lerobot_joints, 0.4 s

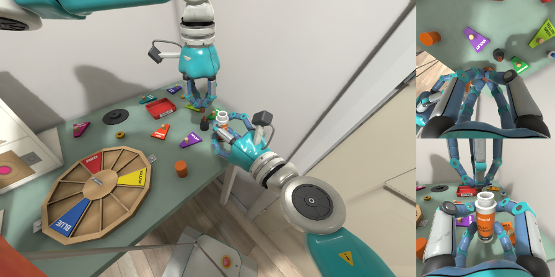R joints -4 -4 -37 92 -120 19 -113, 385 93 874, 60 79 -12, 52 -50 -69, 37, tips 0 -25 122, 25 0 122, 0 25 122, -26 0 122. L joints 53 39 -58 104 -115 94 133, 418 163 907, 0 -1 -100, 42 91 -1, 5, tips 0 9 122, 11 0 123, 0 -9 122, -12 0 123. Torso joints 518. Base. Head 23 49. Camera 148 31 1109, 61 26 -75, 39 -92 0
{"right_j1.pos": -4.0, "right_j2.pos": -3.9, "right_j3.pos": -36.7, "right_j4.pos": 92.0, "right_j5.pos": -119.9, "right_j6.pos": 18.8, "right_j7.pos": -112.6, "right_grip.pos": 29, "right_thumb_x.pos": 0.0, "right_thumb_y.pos": -24.8, "right_thumb_z.pos": 121.9, "right_index_x.pos": 25.0, "right_index_y.pos": 0.0, "right_index_z.pos": 121.5, "right_middle_x.pos": 0.0, "right_middle_y.pos": 25.1, "right_middle_z.pos": 121.6, "right_ring_x.pos": -25.6, "right_ring_y.pos": 0.0, "right_ring_z.pos": 121.7, "left_j1.pos": 52.8, "left_j2.pos": 39.5, "left_j3.pos": -58.3, "left_j4.pos": 104.3, "left_j5.pos": -114.9, "left_j6.pos": 94.2, "left_j7.pos": 132.8, "left_grip.pos": 4, "left_thumb_x.pos": 0.0, "left_thumb_y.pos": 8.5, "left_thumb_z.pos": 122.1, "left_index_x.pos": 10.8, "left_index_y.pos": 0.0, "left_index_z.pos": 123.3, "left_middle_x.pos": 0.0, "left_middle_y.pos": -9.4, "left_middle_z.pos": 122.1, "left_ring_x.pos": -11.5, "left_ring_y.pos": 0.0, "left_ring_z.pos": 123.5, "t1.pos": 518.0, "forward.pos": 0.0, "left.pos": 0.0, "turn_left.pos": 0.0, "pan.pos": 22.9, "tilt.pos": 48.7}

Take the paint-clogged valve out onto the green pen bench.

{"right_j1.pos": -4.1, "right_j2.pos": -3.8, "right_j3.pos": -36.8, "right_j4.pos": 92.0, "right_j5.pos": -119.8, "right_j6.pos": 18.8, "right_j7.pos": -112.6, "right_grip.pos": 17, "right_thumb_x.pos": 0.0, "right_thumb_y.pos": -4.8, "right_thumb_z.pos": 111.9, "right_index_x.pos": -7.1, "right_index_y.pos": 5.0, "right_index_z.pos": 102.5, "right_middle_x.pos": 3.0, "right_middle_y.pos": -7.9, "right_middle_z.pos": 101.5, "right_ring_x.pos": 5.4, "right_ring_y.pos": 5.0, "right_ring_z.pos": 103.7, "left_j1.pos": 47.7, "left_j2.pos": 44.1, "left_j3.pos": -60.5, "left_j4.pos": 92.3, "left_j5.pos": -117.2, "left_j6.pos": 82.8, "left_j7.pos": 112.2, "left_grip.pos": 0, "left_thumb_x.pos": 0.0, "left_thumb_y.pos": -2.2, "left_thumb_z.pos": 115.4, "left_index_x.pos": -8.2, "left_index_y.pos": 0.0, "left_index_z.pos": 111.3, "left_middle_x.pos": 0.0, "left_middle_y.pos": 7.4, "left_middle_z.pos": 112.0, "left_ring_x.pos": 8.5, "left_ring_y.pos": 0.0, "left_ring_z.pos": 111.5, "t1.pos": 518.1, "forward.pos": 0.0, "left.pos": 0.0, "turn_left.pos": 0.0, "pan.pos": 22.9, "tilt.pos": 48.7}
